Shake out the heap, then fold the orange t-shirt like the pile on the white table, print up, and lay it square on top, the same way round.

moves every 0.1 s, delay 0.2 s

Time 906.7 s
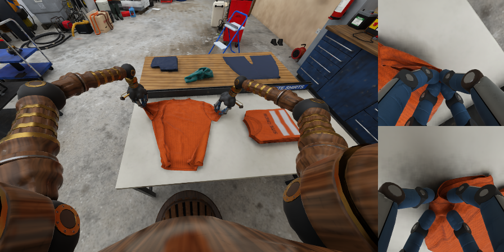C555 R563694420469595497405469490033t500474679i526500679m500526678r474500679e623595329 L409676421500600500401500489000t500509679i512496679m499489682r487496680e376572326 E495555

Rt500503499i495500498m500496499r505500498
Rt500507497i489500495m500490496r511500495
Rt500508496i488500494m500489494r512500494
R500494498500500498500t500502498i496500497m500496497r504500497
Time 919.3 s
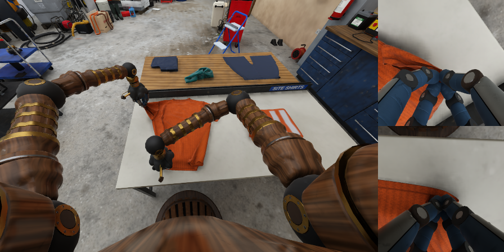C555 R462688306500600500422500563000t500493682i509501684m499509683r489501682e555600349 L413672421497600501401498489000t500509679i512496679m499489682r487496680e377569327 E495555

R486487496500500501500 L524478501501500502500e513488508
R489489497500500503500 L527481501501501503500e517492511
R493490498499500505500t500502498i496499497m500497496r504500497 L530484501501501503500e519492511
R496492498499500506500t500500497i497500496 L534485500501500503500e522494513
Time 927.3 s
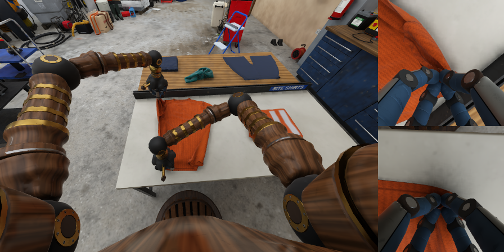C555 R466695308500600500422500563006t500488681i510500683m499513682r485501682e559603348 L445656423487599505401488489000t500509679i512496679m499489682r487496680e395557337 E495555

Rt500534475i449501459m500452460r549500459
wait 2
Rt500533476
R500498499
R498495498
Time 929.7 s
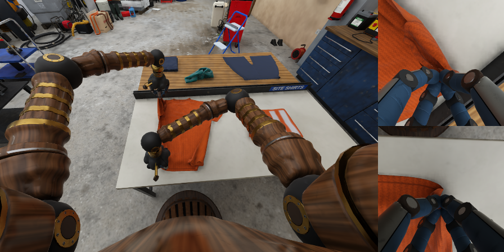C555 R457681306493600499422495563003t500490680i508499682m499512681r486501682e555599349 L448655423486599505402486489000t500509679i512496679m499489682r487496680e397556338 E495555

R507501497499500509500 L530508500501500503500e532507511
R511502498499500510500e537507495 L535516500502501504500e536510511
R514503498499500510500 L537520500502501504500e538517510
R515505498499500509500 L535523499501500503500
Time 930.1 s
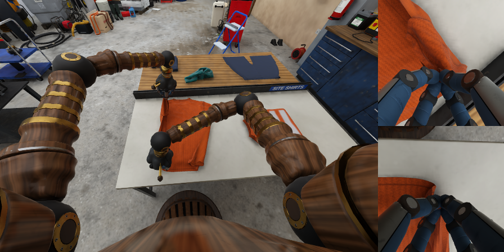C555 R459680305477597498424483563003t500490680i508500682m499512681r486501682e569602348 L462658423480598506402481489000t500509679i512496679m499489682r487496680e411558342 E495555

R514505498498500509500 L530524499501500503500
R511505498499500508500 L524523499502501503500e533517505
R509506498499500506500 L520523499502501503500e531515503
R507508498499500505500 L518523499501500503500
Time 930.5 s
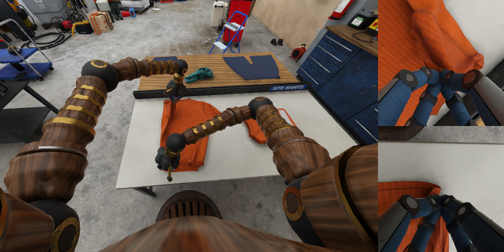C555 R464683304464593497427474563003t500490680i508500682m499512681r486501682e585607342 L474669424476597508403476490000t500509679i512496679m499489682r487496680e425565345 E495555

R506509499499500506500 L516524498501500504500
R507510498499500506500 L514525499502501504500
R506511499500500506500 L512526499502501503500
R505512499500500505500 L509526498501500503500
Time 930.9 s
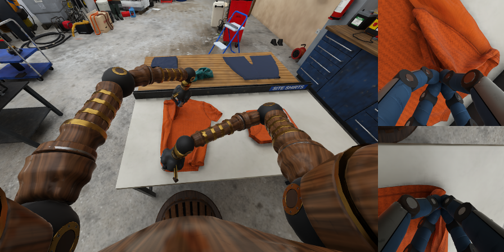C555 R467687304456590495429469564003t500490680i508500682m499512681r486501682e596611337 L482680424470595509405471490000t500509679i512496679m499489682r487496680e437574345 E495555

R504512498499500505500 L506525498501500503500
R502507499 L502516498
L499504498501500501500
hold
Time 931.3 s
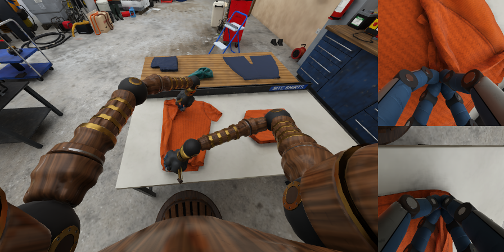C555 R468691304450587495432465564003t500490680i508500682m499512681r486501682e601614333 L484690424467594510406468490000t500509679i512496679m499489682r487496680e444581344 E495555

hold
hold
L500499499
R499500498
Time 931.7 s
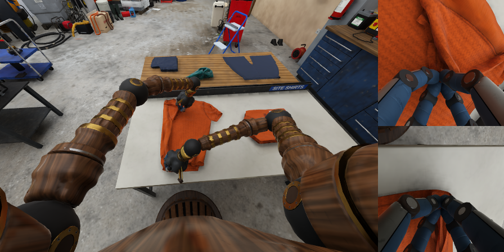C555 R468691304450587495432465564003t500490680i508500682m499512681r486501682e602614332 L484690424466594510406467489000t500509679i512496679m499489682r487496680e445582344 E495555

hold
hold
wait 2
R502498498 L504496499e510500499
R506496498 L509494500e516500499
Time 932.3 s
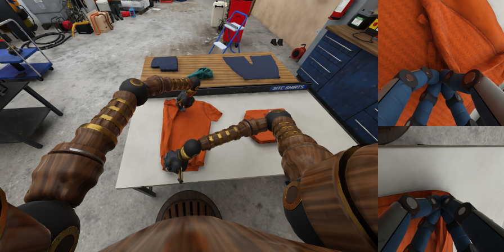C555 R468691304450587495432465564003t500490680i508500682m499512681r486501682e602614332 L484690424466594510406467489000t500509679i512496679m499489682r487496680e445582344 E495555

R508496497 L511494501
R507498497 L510497500
R506498498 L509497500
R505499498 L507498500
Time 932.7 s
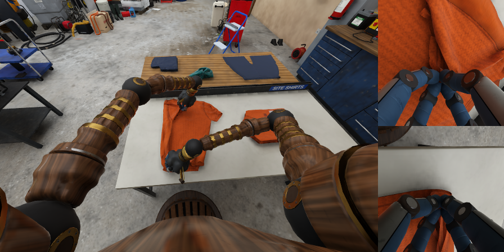C555 R471690303450587495432465564003t500490680i508500682m499512681r486501682e605613331 L488688425466594510406467489000t500509679i512496679m499489682r487496680e450581344 E495555

R504500498 L507499500
R503500498 L506500500
R503501498 L505501500
R503502498 L505502500
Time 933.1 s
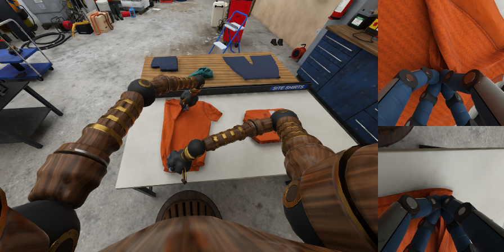C555 R473690303450587495432465564003t500490680i508500682m499512681r486501682e607612330 L492688425466594510406467489000t500509679i512496679m499489682r487496680e454582343 E495555

R503503498 L505504500
R502504498 L503504500
L502502498
hold
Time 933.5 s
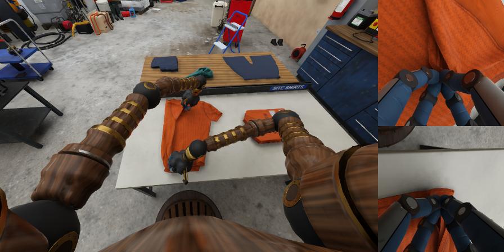C555 R475691302450587495432465564003t500490680i508500682m499512681r486501682e609613329 L494690426466594510406467489000t500509679i512496679m499489682r487496680e459585341 E495555

hold
L498499499
hold
hold
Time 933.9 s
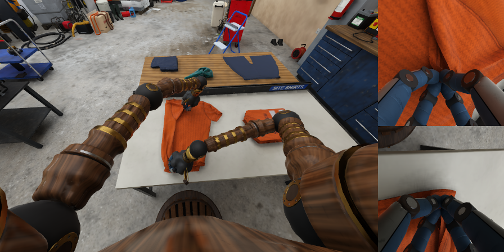C555 R475691302450587494432465564003t500490680i508500682m499512681r486501682e609613329 L495691426466594510406467489000t500509679i512496679m499489682r487496680e459585341 E495555

hold
hold
L498498498
L496498497
hold
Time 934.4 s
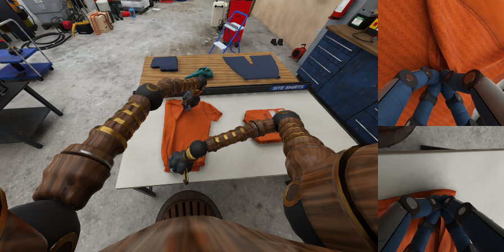C555 R475691302450587494432465564003t500490680i508500682m499512681r486501682e609613329 L495691426466594510406467489000t500509679i512496679m499489682r487496680e459585341 E495555

hold
hold
R500500499t500532477i451500461m501454461r548499461 L501499498t500469477i458504464m501545460r544504464
R501499499t500520485i468500476m501467474r534499474 L502499499t500481486i470504477m501532474r531504477
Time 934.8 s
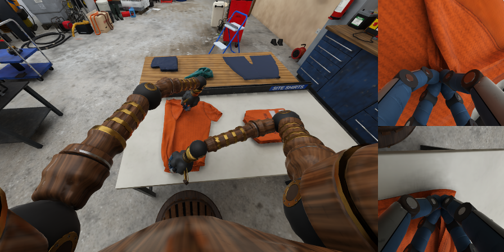C555 R475691302450587494432465564003t500490680i508500682m499512681r486501682e609613329 L494690426466594510406467489000t500509679i512496679m499489682r487496680e458585342 E495555

R501499499t500500495i497500493m501493491r508499490 L503498499t500502495i495504492m501505490r506504492
R501499499t500485501i517500499m501510497r491499497 L502498498t500515500i512504499m501488497r490504499
R501499499t500485500i518501497m501513499r489500498 L501498498t500516501i514504501m501484499r487504500
R501498499t500495502i509501499m500505502r497500501 L501496499t500507502i508502503m500490503r494503502
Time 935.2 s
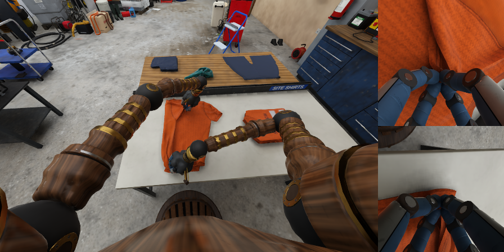C555 R475691302450587494432465564007t500487678i510499680m500513679r485500679e609612329 L495690426466594510406467489002t500512677i513497677m500490677r486497678e460585341 E495555

R501495499501500497500t500499500i505500499m500504501r497500501 L501493499500500497500t500504501i505501502m500494502r495501502
R501491500501500494500t500496499i506500500m500506500r494500500e486486515 L501488498499500495500t500506500i507500500m500493501r493500500
R500486500501500492500t500492499i508500500m500508500r491500500e482483519 L499482498499500494500m500493500r493499500
R500482500501500492500t500494500r493500500 L500479497499500494500
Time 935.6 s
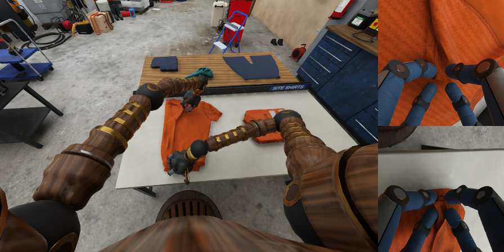C555 R476690303453588495431466564025t500477679i523500678m500522679r478500679e607610332 L496689426469594510405470489028t500524679i524500679m500477679r477501679e457583342 E495555

R501481499501500492500 L499478497499499495500e486485503
R503482501501499492500 L499478497499499495500
R507483505502497492500m500501500 L496480494499499494500
R512484509502494491500 L491483489498498494500
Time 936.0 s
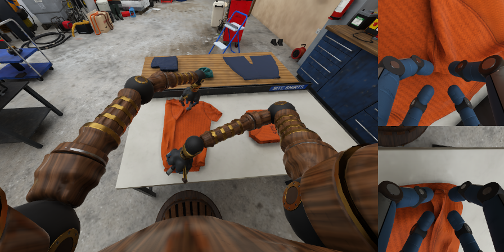C555 R478682303464593496427474563039t500470679i530500679m500529679r471500679e600603339 L497680426476597509403477489039t500529679i530500679m500471679r471500679e449576344 E495555

R518484514502493490500 L485482484498497494500
R525483521502493491500 L480482478498497493500
R531484526502493491500e515457505 L476483473497498493500e451486496
R535485529502494491500e517457501 L474484469497498494500
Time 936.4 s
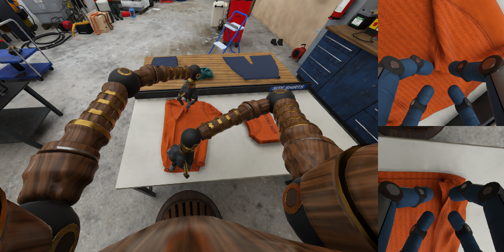C555 R485675308476597496419482556040t500470679i530500679m500530679r470500679e599588344 L493673420484599506402485486040t500529679i530500679m500470679r470500679e430569345 E495555

R536486531502494490500e519460499 L473486466497497494500
R537488532503493490500e516463497 L473488465497497494500
R536491532503493490500e515467496 L475492465497497494500
R535495532502493491500e513471495 L477495466497497494500
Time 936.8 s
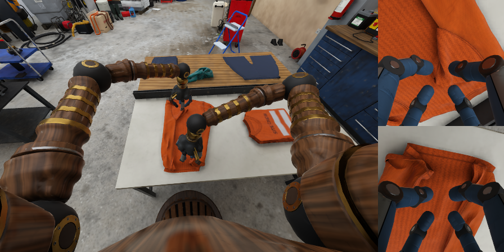C555 R501669322490599498412492547040t500470679i530500679m500530679r470500679e607571344 L482666407493600503402494483040t500529679i530500679m500470679r470500679e407562341 E495555

R533498532501493494500 L480497467498496496500
R533499533501493498500 L483499466499495499500
R535499534501493500500 L484499465499495500500
R536499535500493500500 L484500463499495500500e477496488
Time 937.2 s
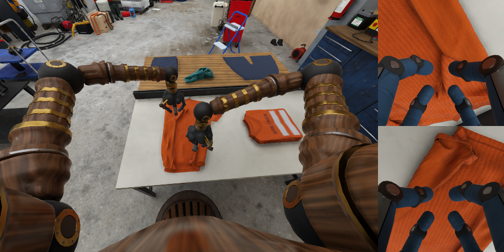C555 R517667336500600500407500537040t500470679i530500679m500530679r470500679e617561339 L474665393500600501403500478040t500529679i530500679m500470679r470500679e390560335 E495555

R535499536500493499500 L484500463499494500500e479493488
R535500537501492499500e518489486 L484500462499494500500e480495488
R534500538501492500500e516491487 L485500461499494500500e480497487
R532499537501493500500e512495490 L487499462499494500500e482497487
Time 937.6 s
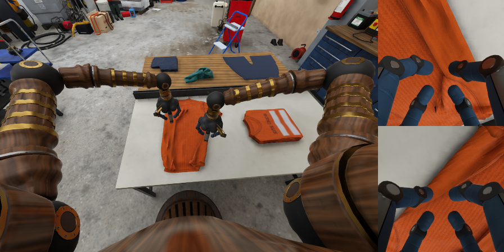C555 R533667353500600499404500526040t500470679i530500679m500530679r470500679e628555331 L466664377500600501405500470040t500529679i530500679m500470679r470500679e379556329 E495555

R529499536500493500500e508499493 L490500462499495500500e485498489
R527499535500492499500e505500496 L493499463499495500500e486498490
R522499533501492499500e500502500 L495500464499494500500e489499492
R518500531501493500500e499503501 L498500465499494500500
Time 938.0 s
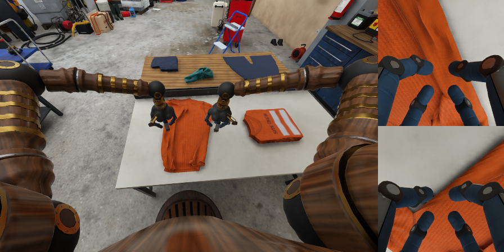C555 R545667367499600499401499516040t500470679i530500679m500530679r470500679e632554327 L462664362500600501407500462040t500529679i530500679m500470679r470500679e372555325 E495555

R514500529501495500500 L502501467499493500500
R512501528501496499500 L506501469499492500500
R510503526501496499500 L510503471500491500500
R509505526501496500500e492508507 L514505471500490500500e507508507
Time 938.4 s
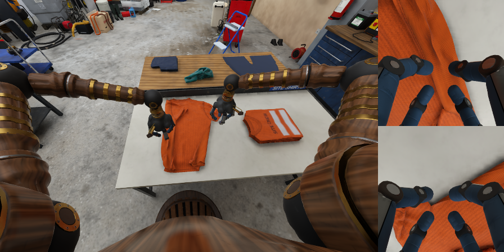C555 R555667383500600499400500505040t500470679i530500679m500530679r470500679e632555328 L461665346500600500412500452040t500529679i530500679m500470679r470500679e368555321 E495555

R509506525501496500500e491509508 L517506471499490500500e512509510
R509508524501497500500e491511508 L520507472499491500500
R507510523501497500500e490513509 L524509473500491500500
R506510523501496500500e488513510 L527510474500491500500
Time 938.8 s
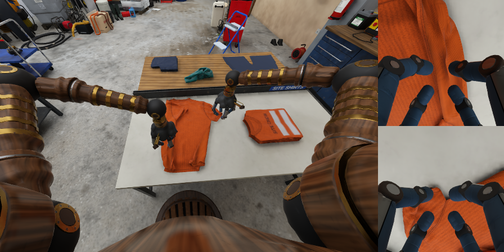C555 R559670395500600499400500499040t500470679i530500679m500530679r470500679e629559330 L468667334500600500420500439040t500529679i530500679m500470679r470500679e372559325 E495555

R504511522501496499500 L530511475500491500500
R503512521501496499500 L532512476500491500500
R501512520501496500500 L535511476500491500500
R500512518501497500500 L535511478500491499500
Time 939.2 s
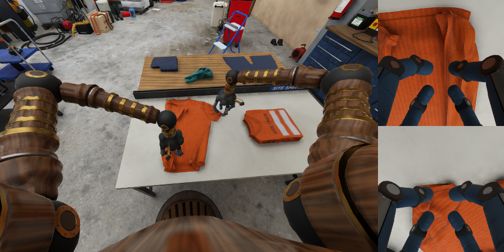C555 R562675405500600500400500493040t500470679i530500679m500530679r470500679e625564334 L480672323500600500430500429040t500529679i530500679m500470679r470500679e385569332 E495555

R499506510 L522506486
R499501502
hold
hold
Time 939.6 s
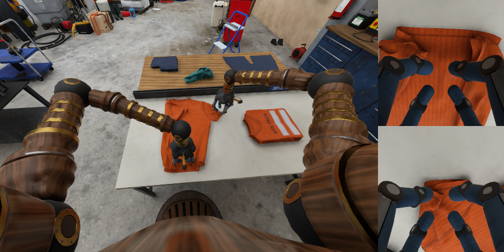C555 R562680412500600500401500489040t500470679i530500679m500530679r470500679e621568335 L492676315500600500437500422040t500529679i530500679m500470679r470500679e394577336 E495555

L499500499500499500500
hold
R500501501 L503503499500500500500e505499502
R501504505 L509508498
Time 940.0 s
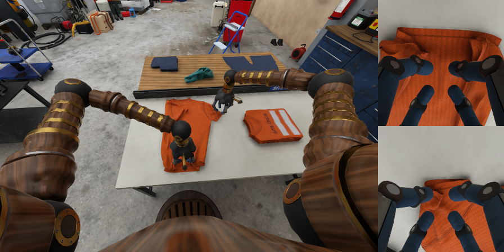C555 R562679412500600500401500490040t500470679i530500679m500530679r470500679e622568336 L492676315500600500438500422040t500529679i530500679m500470679r470500679e395577336 E495555

R502507507 L512512497
R502508507 L512513496
R501509505e491508505 L511513497
R501510504e490508506 L509514497
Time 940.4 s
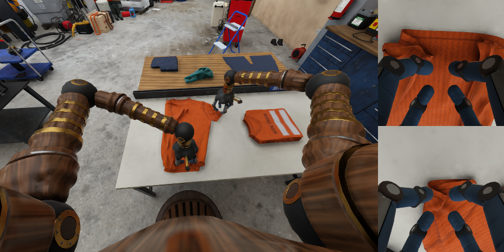C555 R563682414500600500401500490040t500470679i530500679m500530679r470500679e620570336 L495679315500600500438500422040t500529679i530500679m500470679r470500679e399579338 E495555

R501510503 L506514497
R500511502 L505514498
R500513501 L503515498
R499516500 L501516498
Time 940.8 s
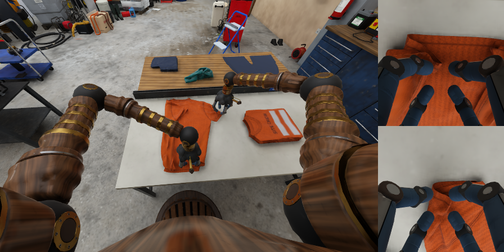C555 R564687417500600500401500490040t500470679i530500679m500530679r470500679e617574338 L500686314500600500438500422040t500529679i530500679m500470679r470500679e404586338 E495555

R499516500 L500516498
R499514500 L499513498e502506499
R499509499 L499509499
R500503499
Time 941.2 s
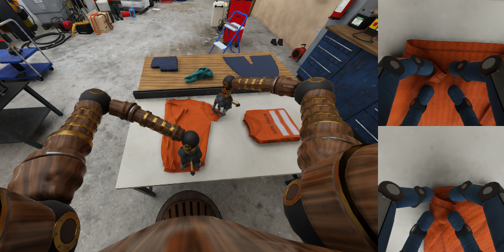C555 R564695417500600500401500490040t500470679i530500679m500530679r470500679e616579338 L501694314500600500438500422040t500529679i530500679m500470679r470500679e406590337 E495555

hold
Rt500503500i498500500m500498500r502500500 Lt500498500i498500500m500502500r503500500
Rt500505500i496500500m500495500r504500500 Lt500495500i496500500m500505500r505500500
Rt500505500i496500500r504500500 Li496500500r505500500
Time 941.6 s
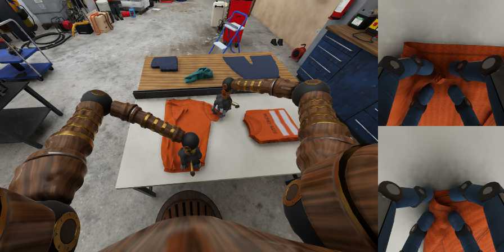C555 R564696418500600500401500490040t500470679i530500679m500529679r470500679e616580338 L501695314500600500438500422039t500529679i530500679m500470679r470500679e406590338 E495555

Rt500505500i495500500m500496500r505500500 Lt500495500i495500500m500505500r506500500
Rt500505500i495500500m500496500r505500500 Lt500495500i495500500m500505500r506500500
Rt500505500i495500500m500496500r505500500 Lt500495500i495500500m500505500r506500500
Rt500505500i495500500m500496500r505500500 Lt500495500i495500500m500505500r506500499
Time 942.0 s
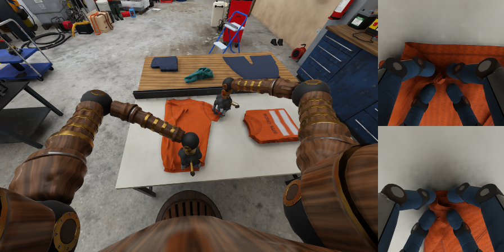C555 R564696418500600500401500490028t500477679i525500679m500524679r475500679e616580338 L501695314500600500438500422028t500523679i525500679m500476679r476500679e406590338 E495555

Rt500505500i495500500m500495500r505500500 Lt500495500i495500500m500506500r506500499
Rt500505500i495500500r506500500 Lt500495500i494500500m500506500r506500500
Rt500505500i495500500m500495500r506500499 Lt500495500i494500500m500506500r505500500
Rt500506500i494500500m500495500r507500499 Lt500495500i494500499m500507499r506500500
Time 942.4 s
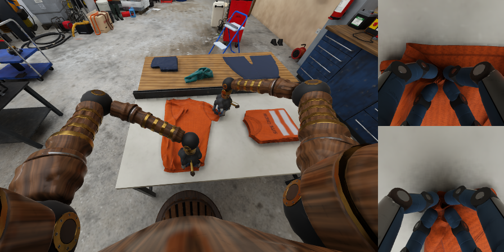C555 R564696418500600500401500490017t500483679i520500679m500520679r480500680e616580338 L501695314500600500438500422016t500517679i520500679m500481680r483500679e406590338 E495555

Rt500506500i494500500m500495500r507500499 Lt500495500i493499499m500507499r506500499
Rt500506499i493500499m500494499r506500499 Lt500494499i493499499m500508498r507500499
Rt500508499i492500499m499498499r507500499 Lt500493499i492499499m500507498r508500500
Rt500503498i492500498r504500498 Lt500492499i497499498m501504498r508500501
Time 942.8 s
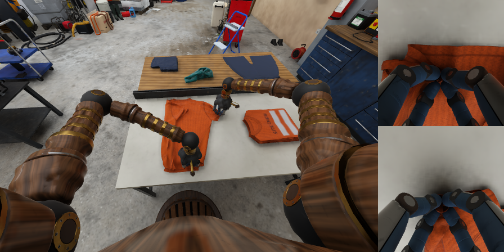C555 R564696418500600500401500490009t500488680i515500680m501516680r485500680e616580338 L501695314500600500438500422009t500513680i516501680m500485681r488500680e406590338 E495555

Rt500505497i494500497m499495498r506499497 Lt500492499r509500499
Rt500517490i478499486m500478488r523499486 Lt500490499i493500497m501507497
Rt500528483i463499473m500464476r538499474 Lt500483489i476500487m500524486r526502486
Rt500535475i454500461m500455464r547499462 Lt500472479i461500474m500540472r543503471
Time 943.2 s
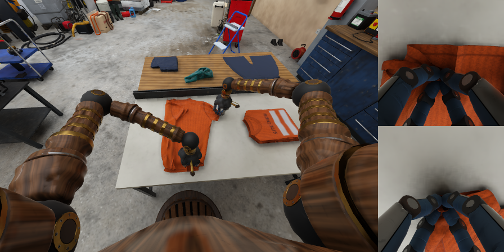C555 R564696418500600500401500490007t500489680i513500681m500516680r485501681e616580338 L501695314500600500438500422005t500510682i515500680m500485681r491498683e406590338 E495555

Rt500533475i456500462 Lt500465471i453499461m501549460r554503457
Rm500456465 Lt500465473
hold
Ri456500463
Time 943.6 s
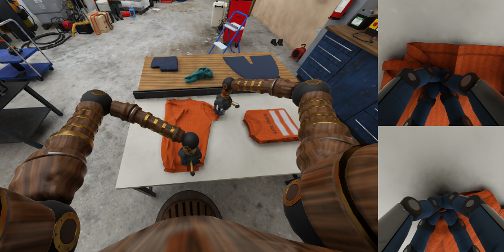C555 R564696418500600500401500490003t500492680i511500680m500514679r487501680e616580338 L501695314500600500438500422001t500508681i511501680m499488681r492498683e406590338 E495555

hold
R499500498
R497496498500499499500e493497505 L501497498500500499500
R495491499500499498500 L502494498500500498500
R491484500500500497500 L504490497500500498500
R489477499 L507486496500500498500
R487471499500500498500 L509482496501500497500
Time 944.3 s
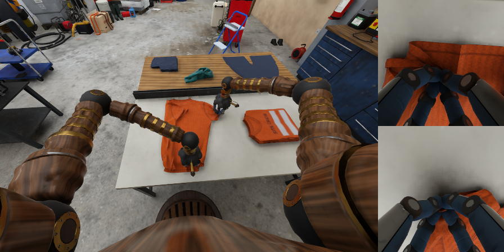C555 R562693418502600500401502489003t500492680i510500680m500514679r487501680e614576339 L502693313502600500438501422001t500508681i511501680m499488681r492498683e405590337 E495555

R487471499500500498500e491483507 L509481496
R490481499500500498500 L505488497
hold
R499499499500500500500 L500500499
